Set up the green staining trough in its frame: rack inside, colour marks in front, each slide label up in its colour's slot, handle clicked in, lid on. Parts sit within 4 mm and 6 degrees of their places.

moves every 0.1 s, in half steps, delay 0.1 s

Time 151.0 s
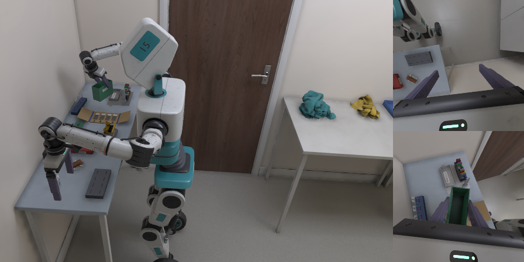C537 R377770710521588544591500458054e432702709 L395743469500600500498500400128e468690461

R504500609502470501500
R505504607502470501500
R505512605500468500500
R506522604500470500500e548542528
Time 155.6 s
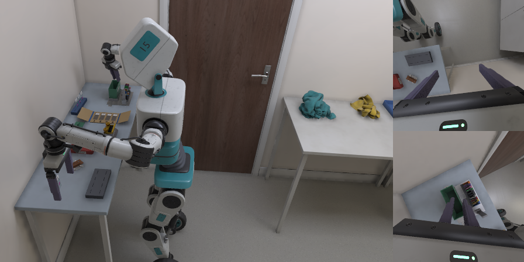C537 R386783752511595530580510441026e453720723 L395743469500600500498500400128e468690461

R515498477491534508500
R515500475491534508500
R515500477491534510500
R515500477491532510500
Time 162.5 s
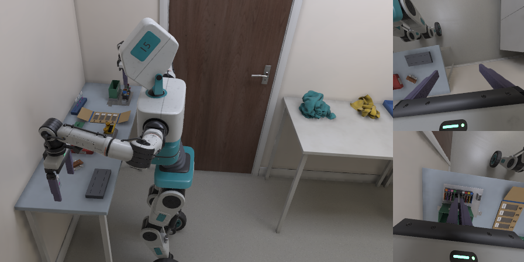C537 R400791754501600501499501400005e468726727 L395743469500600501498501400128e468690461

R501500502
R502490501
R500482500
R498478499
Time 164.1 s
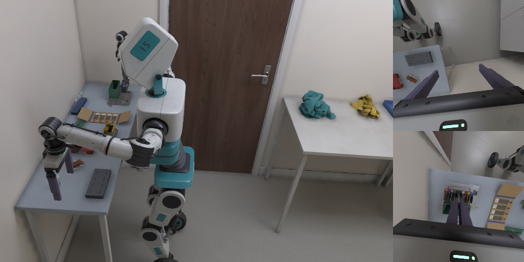C537 R398772755501600500499500400005e464723726 L395743469500600500498500400128e468690461

R437466501
R427492502502500501500
R441510502
R466518503
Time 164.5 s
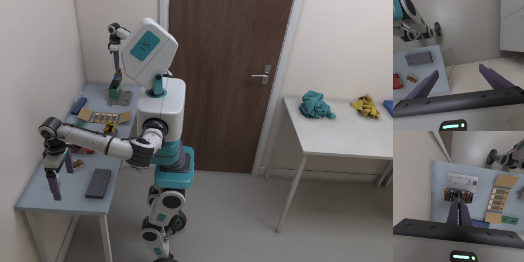C537 R385763754501600499499499400005e448718722 L395743469500600500498500400128e468690461

R487512502
hold
hold
hold
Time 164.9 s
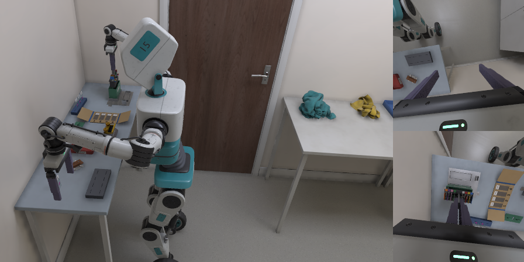C537 R380766755500600500499500400005e444718720 L395743469500600500498500400128e468690461

hold
hold
hold
hold
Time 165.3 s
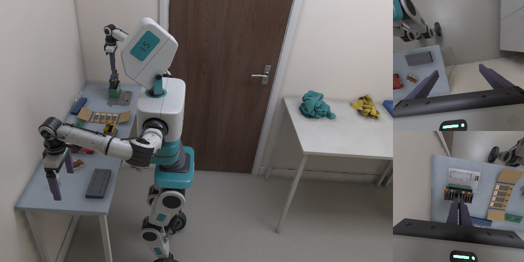C537 R380766755500600500499500400005e444718720 L395743469500600500498500400128e468690461

hold
R499510498
R499520498
R498528499
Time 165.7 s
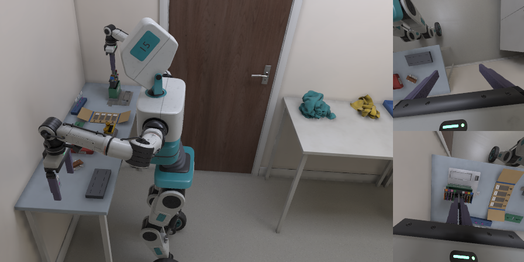C537 R380767755500600500499500400005e444718720 L395743469500600500498500400128e468690461

R500532500e509504505
R500538500
R500544500
R500544500
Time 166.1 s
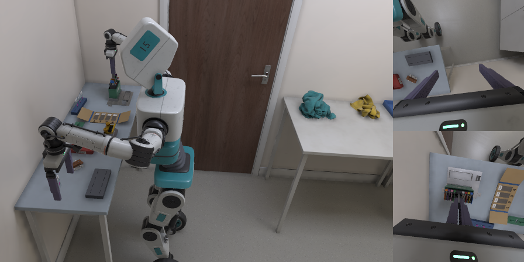C537 R380774754500600500499500400005e446720721 L395743469500600500498500400128e468689461

R500540500
R500542500
R500546500
R500536500
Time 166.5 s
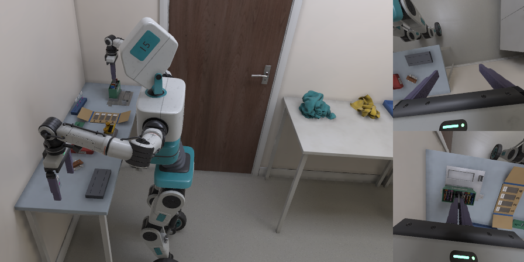C537 R380784754500600500499500400005e447723722 L395743469500600500498500400128e468690461

R500524500500500500517
hold
R500502500
hold
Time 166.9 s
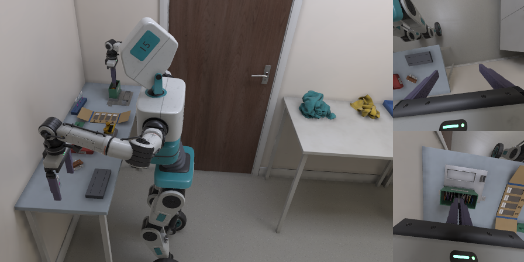C537 R380790755500600500499500400005e447725722 L395743469500600500498500400128e468690461

hold
hold
hold
hold
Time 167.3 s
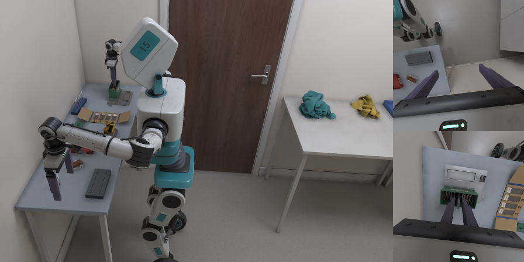C537 R380790755500600500499500400022e447725722 L395743469500600500498500400128e468690461

hold
hold
R500482500
R500462500
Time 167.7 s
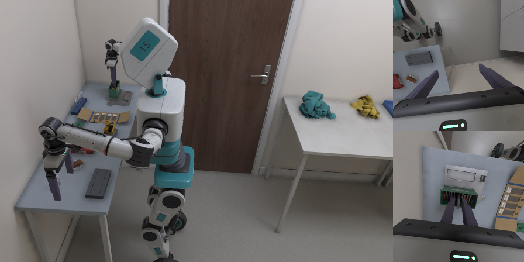C537 R380790755500600500499500400022e447725722 L395743469500600500498500400128e468690461

R499450498500496500500
R498448491500492500508
R491462473500488500500
R484482454500480500500
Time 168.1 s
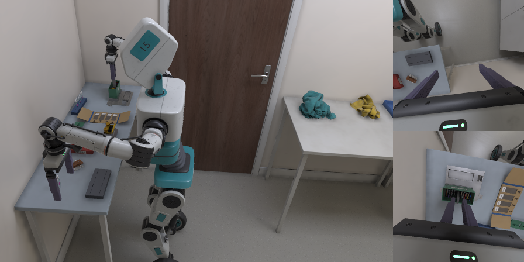C537 R380780754500600500502500400022e447723722 L395743469500600500498500400128e468690461

R475494435500472500500
R471498419500466500500e494496498
R471500413500464500500e488492497
R469500412498464499500
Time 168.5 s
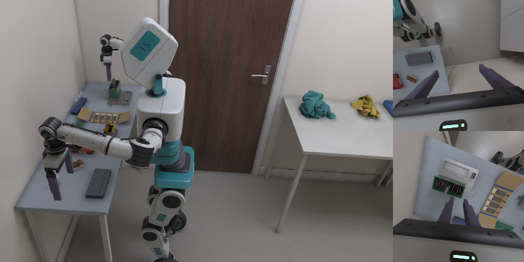C537 R375778740500600501522501402030e447722722 L395743469500600500498500400128e468690461

R469500412498464499500
R471500413498464499500
R470500415500464500500
R468500414500466500500
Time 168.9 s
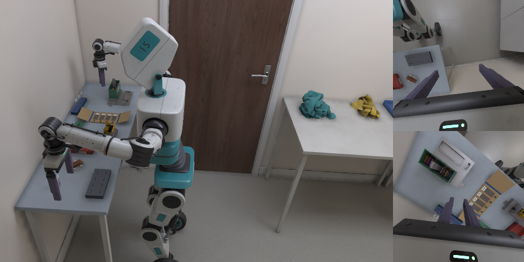C537 R368778720500600500548500412030e442721720 L395743469500600500498500400128e468690461

R468500414498466499500e466490480
R469500412498464499500
R469500412499464502500
R469500412499464502500
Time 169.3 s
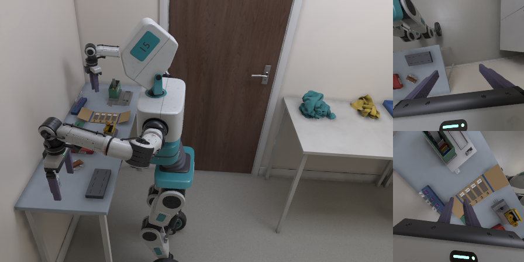C537 R361778701500600500570500429030e434720715 L395743469500600500498500400128e468690461

R470500415498464499500
R470500415498464499500
R468502414500466500500
R468502414500466500500e456494456
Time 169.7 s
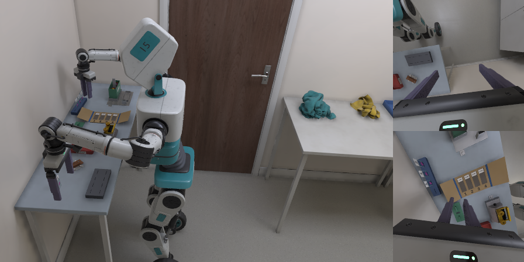C537 R355778681500600500587500451030e424720708 L395743469500600500498500400128e468690461

R470510415500464500500e456494452
R470518416499464502500
R471532421499464502500
R473546428500468500500
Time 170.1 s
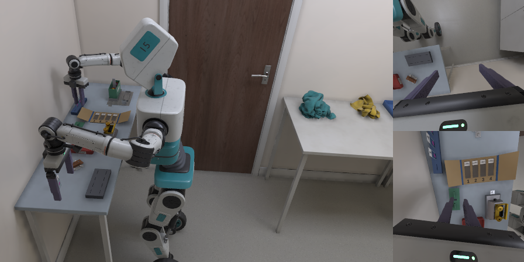C537 R348780662500600500597500477030e414719697 L395743469500600500498500400128e468690461

R478566438500482500500
R481580449
R487586465e486534475
R493582479498500501500e492532485
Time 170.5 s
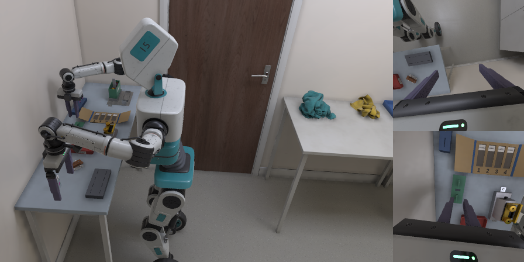C537 R343794648501600501600499492030e407726686 L395743469500600500498500400128e468690461

R496562491
R499538498
R500518500
hold
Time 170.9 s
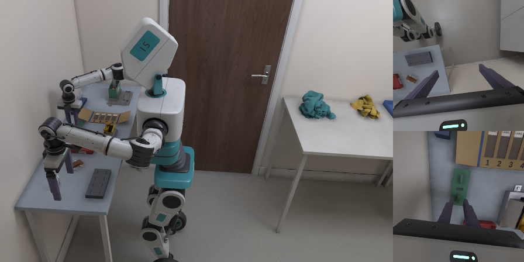C537 R342808645500600500600500492030e405732684 L395743469500600500498500400128e468690461

hold
hold
hold
R498512501
R497526503
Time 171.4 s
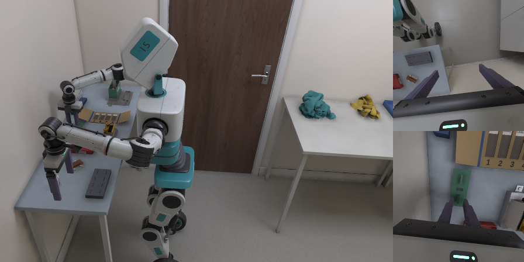C537 R342809645500600500600500492030e406732684 L395743469500600500498500400128e468690461

R499530502
R500526500
R500514500
R500504500
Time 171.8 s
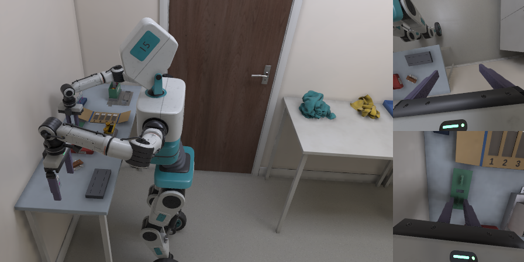C537 R342814645500600500600500492030e405735683 L395743469500600500498500400128e468690461

hold
R500500500500502500470
hold
hold
hold
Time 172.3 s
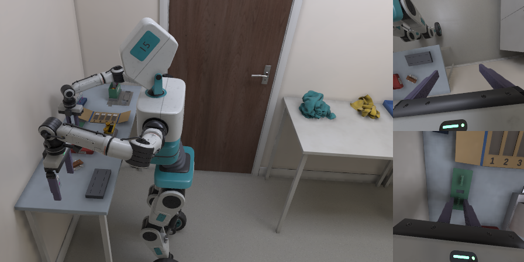C537 R341815645500600500600500491030e405735683 L395743469500600500498500400128e468690461

hold
hold
hold
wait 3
R500482500
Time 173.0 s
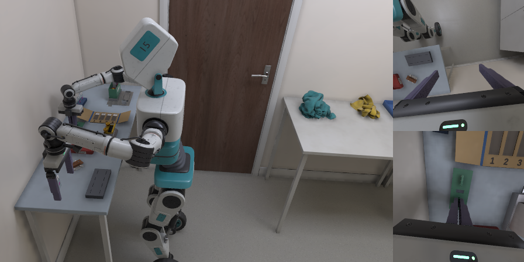C537 R341815645500600500600500491005e405735683 L395743469500600500498500400128e468690461

R500458500
R501430502
R504410507500498500500e503454511 Le500500500
R506400516e508450517
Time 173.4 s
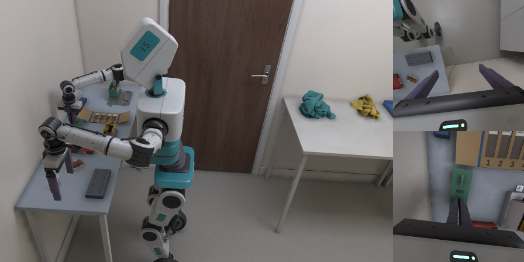C537 R342806646500600500600500491005e406732685 L395743469500600500498500400128e468690461

R513402529501498498500e513450520
R518410547501498498500e522456531
R524422563
R530440577500498500500
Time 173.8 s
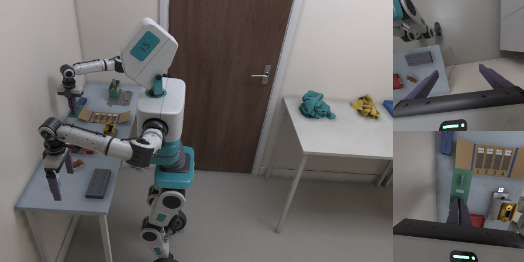C537 R344785652500600500600500493005e409721690 L395743469500600500498500400128e468690461

R533460588
R536476593501498498500
R539488596501496498500
R538496598
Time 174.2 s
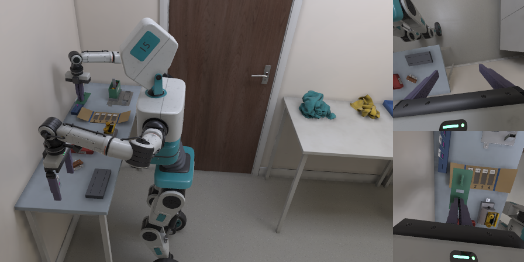C537 R351775671500600500600500494005e419718702 L395743469500600500498500400128e468690461

R538500600e557502548
R538502598e555500541
R536500598500498500500e552504536
R536500598e548508530
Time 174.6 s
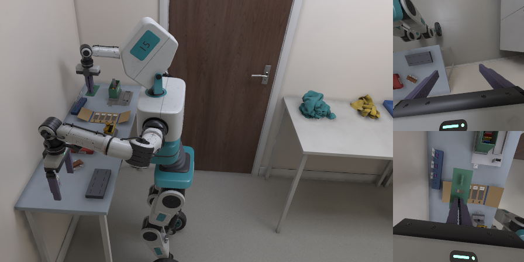C537 R360774693500600499600500496005e431719713 L395743469500600500498500400128e468690461

R536500598502498501500e549502526
R538500598502498499500
R538500598
R538502600500498500500
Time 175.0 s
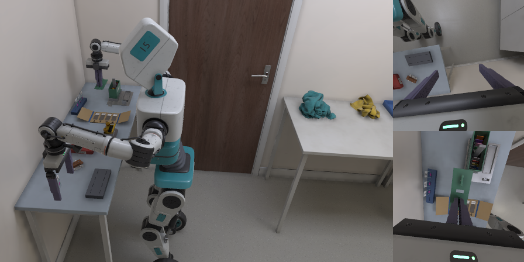C537 R368774715500600499600500498005e442720719 L395743469500600500498500400128e468690461

R536504598
R534506591502498501500
R531508582
R523510559
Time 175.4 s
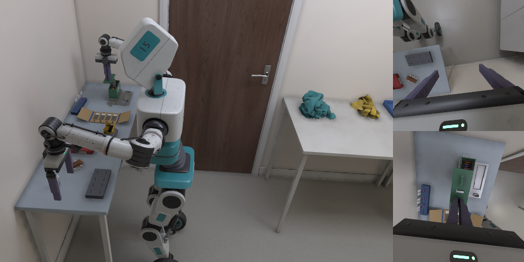C537 R376775737500600499600500499005e449722722 L395743469500600500498500400128e468690461

R513512535
R506508516
hold
hold
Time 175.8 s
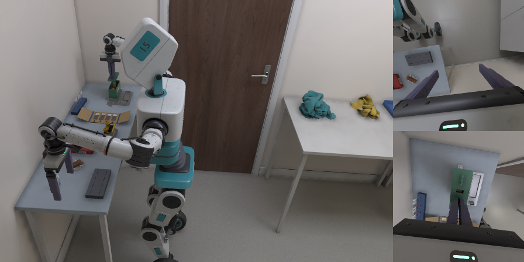C537 R380777746500600499600500499005e450723723 L395743469500600500498500400128e468690461

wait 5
R499500498
hold
hold
hold
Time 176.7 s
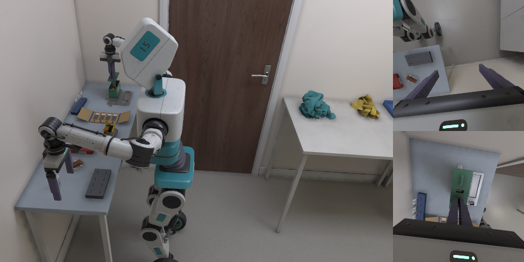C537 R380777746500600500600500499005e450723723 L395743469500600500498500400128e468690461

R499508502
R499518504
R499524504
R499526502
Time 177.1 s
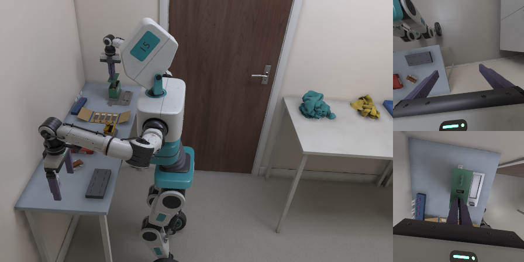C537 R379780746500600500600500499005e450723723 L395743469500600500498500400128e468690461

R502534501
R502542501
R500538500
R500530500
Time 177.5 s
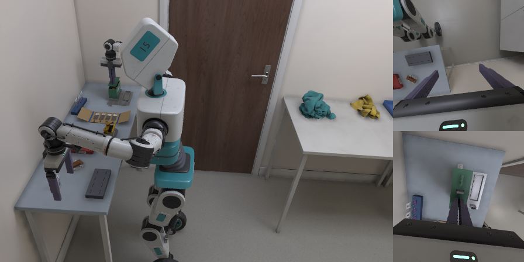C537 R380788746500600500600500499005e451725723 L395743469500600500498500400128e468690461

R501522498
R501516498500500500517
R500510500
hold
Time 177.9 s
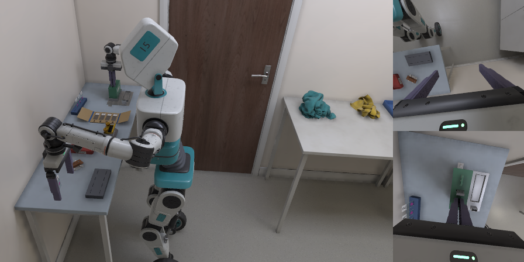C537 R380793746500600500600500499005e451727723 L395743469500600500498500400128e468690461

hold
hold
hold
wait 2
R500482500e501490498
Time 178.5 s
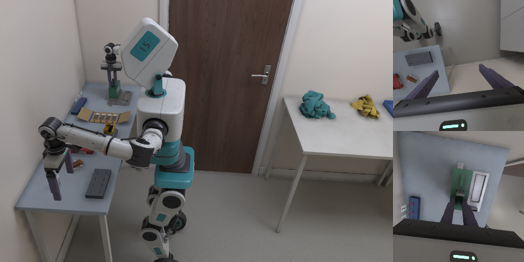C537 R380793746500600500600500499022e451727723 L395743469500600500498500400128e468690461

R500462500500500500540e498486499
R500436500500500500540e497480497
R500418500500500500540
R500412500500500500540
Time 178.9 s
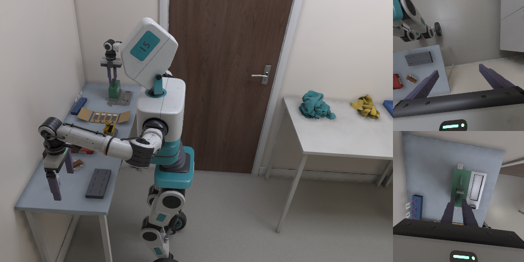C537 R380785746500600500600500499022e451724723 L395743469500600500498500400128e468690461

R500420500500500500540
R500440500500500500527
R500462500
R500484500
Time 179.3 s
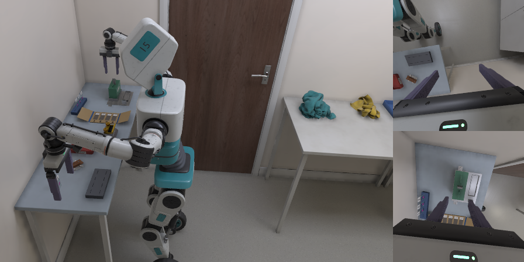C537 R380767746499600499600501499062e448719722 L395743469500600500498500400128e468690461

R500496500
hold
hold
hold
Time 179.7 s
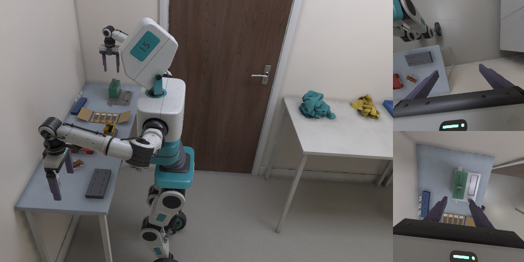C537 R380765746499600499600501499070e448719722 L395743469500600500498500400128e468690461

hold
hold
hold
hold
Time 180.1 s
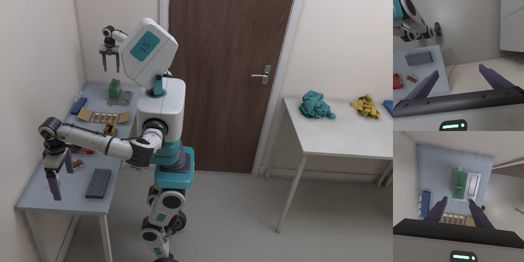C537 R380765746499600499600501499070e448719722 L395743469500600500498500400128e468690461

hold
hold
hold
hold
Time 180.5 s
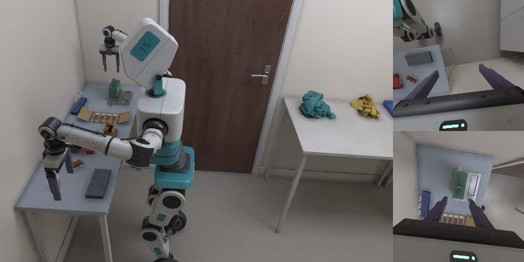C537 R380765746499600499600501499070e448719722 L395743469500600500498500400128e468690461

done
